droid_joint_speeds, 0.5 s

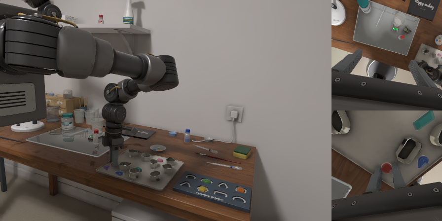R joints 83 15 -114 106 -67 -13 27, 434 -119 782, 0 0 -100, -47 -88 0, 24. L joints 143 27 -111 132 -70 25 -153, 425 201 1161, 25 7 -97, 28 -96 0, 110. Torso joints 734. Base. Camera -191 -743 1209, 83 51 -22, 54 -84 6

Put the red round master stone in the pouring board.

[0.11, 0.03, 0.06, 0.12, -0.08, 0.09, 0.09, 0.79, 0.00, 0.00, 0.00, 0.00, 0.00, 0.00, 0.00, 0.00, 0.000, 0.000, 0.000, 0.000]
